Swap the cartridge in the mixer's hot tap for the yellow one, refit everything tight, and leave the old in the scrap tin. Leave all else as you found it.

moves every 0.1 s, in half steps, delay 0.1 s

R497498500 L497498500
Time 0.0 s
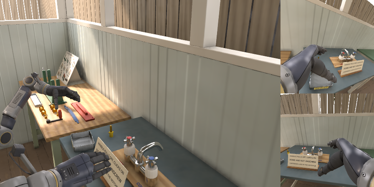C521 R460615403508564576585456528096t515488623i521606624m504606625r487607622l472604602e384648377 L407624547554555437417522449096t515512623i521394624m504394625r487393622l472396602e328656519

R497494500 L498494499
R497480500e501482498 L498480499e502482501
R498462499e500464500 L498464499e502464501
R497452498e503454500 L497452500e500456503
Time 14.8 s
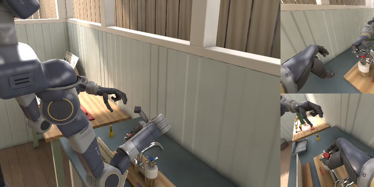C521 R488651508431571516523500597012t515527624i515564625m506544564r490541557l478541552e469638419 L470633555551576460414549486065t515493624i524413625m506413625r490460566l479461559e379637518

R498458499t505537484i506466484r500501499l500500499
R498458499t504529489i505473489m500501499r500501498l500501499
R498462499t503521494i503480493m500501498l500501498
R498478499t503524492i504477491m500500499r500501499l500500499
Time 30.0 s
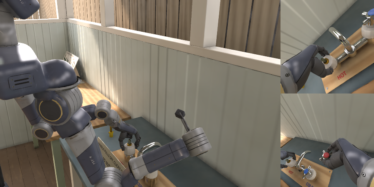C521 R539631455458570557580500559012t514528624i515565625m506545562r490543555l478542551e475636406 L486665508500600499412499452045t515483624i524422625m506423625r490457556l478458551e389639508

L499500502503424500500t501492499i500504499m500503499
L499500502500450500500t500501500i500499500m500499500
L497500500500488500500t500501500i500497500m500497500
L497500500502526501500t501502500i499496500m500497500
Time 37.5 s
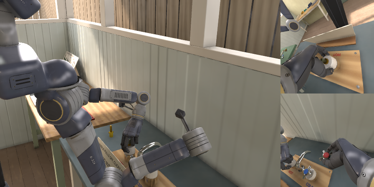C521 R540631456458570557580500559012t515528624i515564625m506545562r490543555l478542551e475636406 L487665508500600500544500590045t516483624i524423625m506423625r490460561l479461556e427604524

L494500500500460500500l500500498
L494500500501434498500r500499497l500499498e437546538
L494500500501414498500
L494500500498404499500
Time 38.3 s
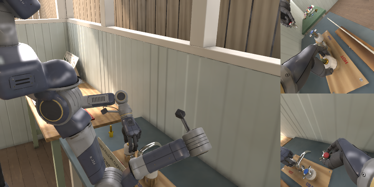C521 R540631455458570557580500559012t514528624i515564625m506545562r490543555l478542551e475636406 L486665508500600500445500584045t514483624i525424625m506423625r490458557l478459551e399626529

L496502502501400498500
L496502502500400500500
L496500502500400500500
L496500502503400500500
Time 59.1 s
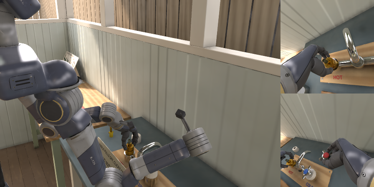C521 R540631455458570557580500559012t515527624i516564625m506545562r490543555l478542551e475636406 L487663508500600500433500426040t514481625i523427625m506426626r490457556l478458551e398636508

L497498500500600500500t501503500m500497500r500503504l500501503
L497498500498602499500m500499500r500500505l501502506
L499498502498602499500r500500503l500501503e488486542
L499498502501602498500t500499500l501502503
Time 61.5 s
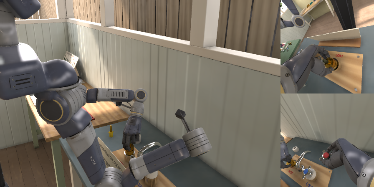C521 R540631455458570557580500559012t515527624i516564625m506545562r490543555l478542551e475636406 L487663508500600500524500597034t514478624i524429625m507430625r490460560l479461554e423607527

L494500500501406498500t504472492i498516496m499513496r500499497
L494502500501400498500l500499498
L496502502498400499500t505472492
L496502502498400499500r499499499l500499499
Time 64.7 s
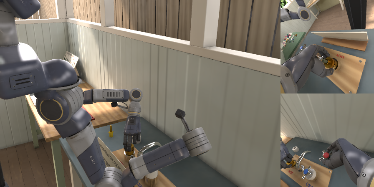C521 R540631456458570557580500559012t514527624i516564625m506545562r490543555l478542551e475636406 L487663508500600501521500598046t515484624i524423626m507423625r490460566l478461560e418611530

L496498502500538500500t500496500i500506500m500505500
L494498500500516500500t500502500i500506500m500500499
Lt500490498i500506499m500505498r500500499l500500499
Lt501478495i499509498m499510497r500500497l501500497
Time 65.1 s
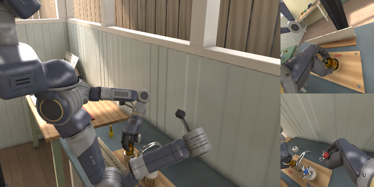C521 R540631455458570557580500559012t514527624i516564625m506545562r490543555l478542551e475636406 L486662508500600500545500589037t515481625i524429626m506428625r490460566l478461560e427603525

L497500500t501481496i499506498m500508498
Lt502481496i499508498m500508498r500500497l501499497
Lt503480495m500509497r500500497
L496500499501486498500i499509498r500500497l500500498
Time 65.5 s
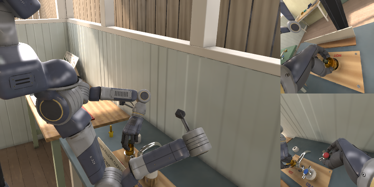C521 R540631455458570557580500559012t514527624i516564625m506545562r490543555l478542551e475636406 L487662508499600500544500590034t515478624i524429625m506430625r490460562l479460556e427603525

L496500499501460498500r500500497l500500498
L494500500498434499500t502479495i498510498l500500498e439546535
L494500500498414499500t503476493i498511497m500511497r500499497l500499498
L494500500500404500500t503473492i498513496m500512496l500499498
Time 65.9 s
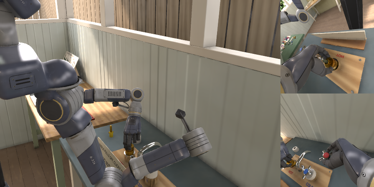C521 R540631455458570557580500560012t514527624i516564625m506545562r490543555l478542551e475636406 L487662508500600500509500600034t515478624i524429625m506430625r490460559l479460554e419609529

L497502500500400500500t504472491m499513496l500499498
L496502499500400500500t504473492r500499499
L496500499501402498500l500499499
L496502499501402498500e435552466
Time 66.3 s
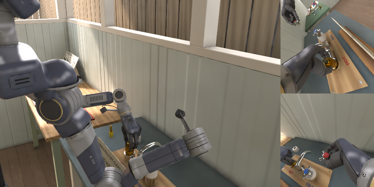C521 R539631455458570557580500560012t514527624i516564625m506545562r490543555l478542551e475636406 L486662508500600500439500579033t515478624i523429625m505430625r490459557l478459551e400624530

L497502500500400500500r499499499
L497502500500400500500
L496502499500402500500
L496502499500402500500
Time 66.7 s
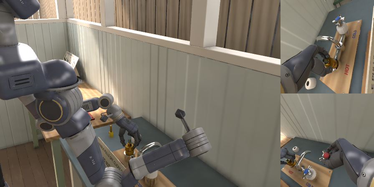C521 R540631455458570557580500559012t514527624i516564625m506545562r490543555l478542551e475636406 L486662508500600500401500515033t515478624i523429625m505430625r490458556l478458551e388635520

L496502499502400501500
L497502500502400501500
L497502500502400501500
L497502500503412500500t502486497i499507499m500506498
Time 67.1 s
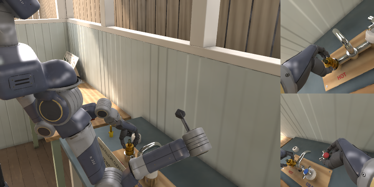C521 R540631455458570557580500559012t514527624i516564625m506545562r490543555l478542551e475636406 L486662508500600499417499444033t515478624i523429625m505430625r490458556l478458551e391637511

L497500500503434500500t499500500i500500501m500500501
Lt500501500i500498500m500498500
L497500500500508500500t500502500i500497500m500497500
L496500499499546502500t501503500i500496500m500496500e469508515
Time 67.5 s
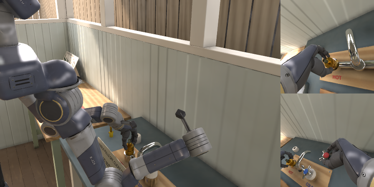C521 R540631455458570557580500559012t514527624i516564625m506545562r490543555l478542551e475636406 L487662508500600500444500417037t514480624i524428625m505428625r490458556l478458551e400635509

L496500499499578502500t500505500i500495500m500495500r500501502l500501501
L496500502500596500500t500504500i500498500r501503503l501502505
L497498500501602498500t500502500i500499500m501498500r500501506l500501503
L498496499501602498500r500500504l501501505
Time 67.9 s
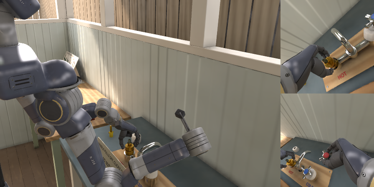C521 R539631456458570557580500560012t514527624i516564625m506545562r490543555l478542551e475636406 L486663508499600500407499464046t515484624i524423626m505423625r490460559l478460554e390638512

Rt506538484 L497498500498602499500t500499500r500500503l501501504e497480550
L499500502497602500500r500500502
L497498503500602500500r500500502l500500502
L497498500500604500500r500500502l500500502
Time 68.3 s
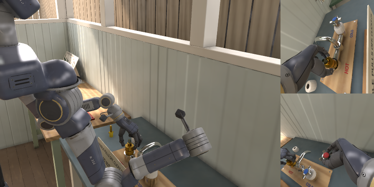C521 R540631455458570557580500559012t515527624i516564625m506545562r490543555l478542551e475636406 L486663508499600501409499540046t515484624i524423626m506423625r490460563l479461558e389634521

L497498500497604500500r500500502
L497496500497602500500r500500502
L498496499500602500500
L498496499500602500500
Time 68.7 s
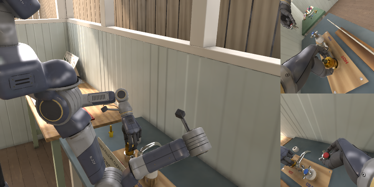C521 R540631456458571557580500559012t515527624i516564625m506545562r490543555l478542551e475636406 L486663508500600500464499593046t515484624i524423626m506423625r490460566l479461560e402622532

L497498497500602500500
L497498497498588499500t500495500i500505500m500508500
L497496500500566500500m500510500
L496496502500540500500t500495500i500506500m500505500
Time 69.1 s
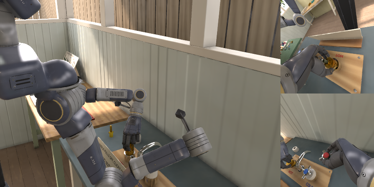C521 R540631455458570557580500559012t515527624i516564625m506545562r490543555l478542551e475636406 L487662508500600500533500594040t515481624i524426626m506427625r490460566l479461560e422607528

L494498500500516500500t500501500i500506500m500499500
Lt500494499i500503499m500503499l500500499
Lt501482496i499506498m500509497r500500497l500500497
L497500500t502478495i499508498m500511497l501500497
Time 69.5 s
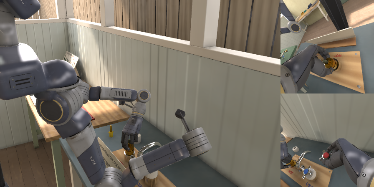C521 R540631455458570557580500559012t515527624i516564625m506545562r490543555l478542551e475636406 L486662508500600500545500590036t515481624i524429625m506429625r490460566l479461559e427603525

Lr500500497
Lt501480495i499509498m500511497r500500497l501499498
L497500500501486498500l500500498
L497500500501460498500t500480495r500500497l500500498
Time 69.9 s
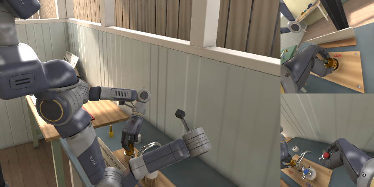C521 R540631455458570557580500559012t515527624i516564625m506545562r490543555l478542551e475636406 L486662508500600500543500590034t516479624i524430625m507430625r490460562l479460556e427603525

L497500500500434500500t500479495i499509498m499512496r500500497l500500498e439544535
L497502500500414500500t501476494i499511498m499513496l500499498
L497502500501404498500t502473492i498512497m499514495r500499497l500499498
L497502500501400498500t502472492m499515495l500499498
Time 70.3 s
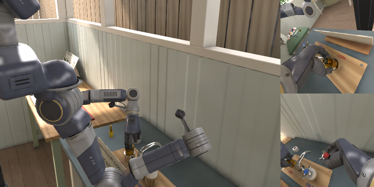C521 R539631455458570557580500559012t515527624i516564625m506545562r490543555l478542551e475636406 L486662508499600500491499600033t515478624i524431625m506430625r490460559l479460553e415612532

L497502500500400500500i498512497l500499498
L499502502500400500500r499499499e423556477
L497502503501400498500
L497502503501402498500
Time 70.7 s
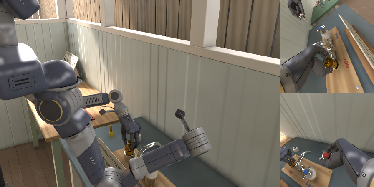C521 R540631455458570557580500559012t515527624i516564625m506545562r490543555l478542551e475636406 L486662507499600500425499566033t515478624i524431625m506430625r490459557l478458551e396627529

L497502503500402500500r500498499
L496502502500400500500
L496502502503400500500
L496502502502400501500
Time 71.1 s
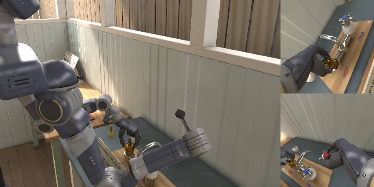C521 R540631455458570557580500559012t515527624i516564625m506545562r490543555l478542551e475636406 L487662507500600499400500497033t515478624i524431625m506430625r490457556l478458551e387636518

L496502502502400501500
L496502502502400501500
L496502502502412501500t501486497i499506499m500508498e557482491
L494502500502434501500t500499500i500500501m500500501
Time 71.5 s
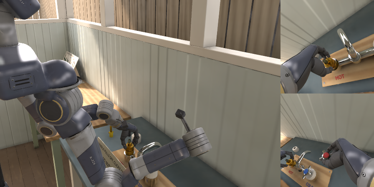C521 R540631455458570557580500559012t515527624i516564625m506545562r490543555l478542551e475636406 L487662508500600500429500430033t515478624i524431625m506430625r490457556l478458551e394637511

Lt500501500i500498500m500499500
L494502500500508500500t500502500i500498500m500498500
L494502500500546500500t500503499i500497499m500497499
L496500502499578502500t500505500i500495500m500494500r500501502l500501501
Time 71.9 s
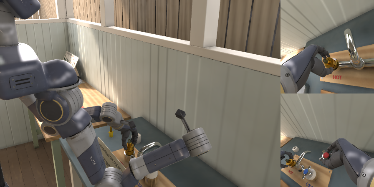C521 R540631455458570557580500559012t515527624i516564625m506545562r490543555l478542551e475636406 L487662508500600500437500422039t515481624i524427626m506427626r490457556l478458551e399635510

L497498500499596502500t500503500i499495499m500495499r500504503l501503503
L497498500500602500500i499497500m500498500r500501505l501502505e458502528
L498498499501602498500i500499500r500501503l500501503
L499498502500602497500r500499505l500500502
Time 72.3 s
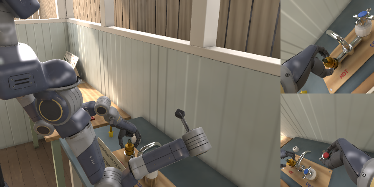C521 R539631455458570557580500560012t515527624i516564625m506545562r490543555l478542551e475636406 L486662508499600500401499483047t515484624i523422625m506422625r490459560l479461555e388637514

L499498502498602499500l500500502
L499498502499602502500
L497498500499604502500r500500502l501500502
L497496500498604499500
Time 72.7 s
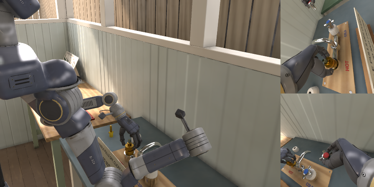C521 R540631455458570557580500559012t515527624i516564625m506545562r490543555l478542551e475636406 L486663508499600501418499558047t515484624i524423625m506423626r490459564l478461557e391631526

L497496500498602499500l500500502
L497496497499602502500r500501501l500500502
L498496499500602500500
L498498499498602499500
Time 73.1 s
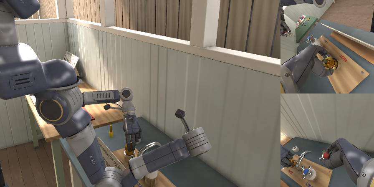C521 R540631456458571557580500559012t515527624i516564625m506545562r490543555l478542551e475636406 L486662508499600501483499599047t515484624i524423625m506423626r490459566l478461560e407618533

L497498497500588500500t500492500i500508500m501505500
L496496499500566500500t500489500i500510500
L496498502500540500500t500496500i500505500m500506500
L496500502500516500500t500502500i499500500m500506500
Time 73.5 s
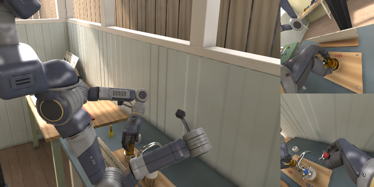C521 R540631455458570557580500559012t515527624i516564625m506545562r490543555l478542551e475636406 L487662508500600500541500591037t515480625i524429626m507427626r490460566l479461560e425604527

Lt500495499i499504499m500502499
Lt501483496i499509498m500506497r500500498l500500498
L497500500t501477495i499511498m500508497r500500497l501500497
Lt501479495r500500497
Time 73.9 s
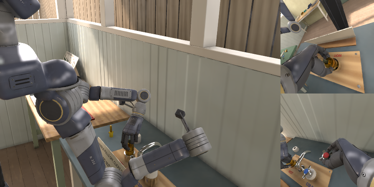C521 R540631455458570557580500559012t515527624i516564625m506545562r490543555l478542551e475636406 L487662508500600500544500590035t515478624i524429625m506429625r490460565l478461559e427603525

L496498499500496500500i499511497m499509497r500500497l501499497
L496500499501474498500t501479495i498512497m499510497r500500497
L496500499501446498500r500500497l501500498e449534536
L497500500498422499500t502477494m500510497r500500497l500500498
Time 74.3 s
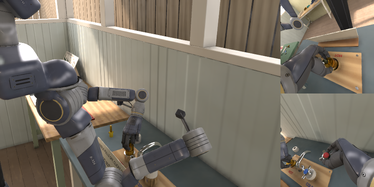C521 R540631455458570557580500560012t515527624i516564625m506545562r490543555l478542551e475636406 L487662508500600501531499595034t515478624i524430625m506429625r490460561l479460555e425605527

L497500500498408499500t502474493i498513497m500511497l500500498
L497500500501402498500t503473492i498514497m500512496r500499497l500500498
Rt504538483i507462479 L497502500501400498500t503472491i498515496m500513495l500499498
L497502500498400499500e418560486
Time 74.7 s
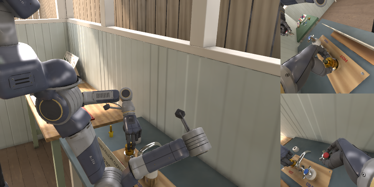C521 R539631456458570557580500560012t515527624i516564625m506545562r490543555l478542551e475636406 L486662508500600501463499593033t514478624i524430625m506429625r490459558l479460553e407618533

L497502500500400500500r499499499
L497502500500400500500
L497502500500400500500r500499499l500499499
L497502500500400500500
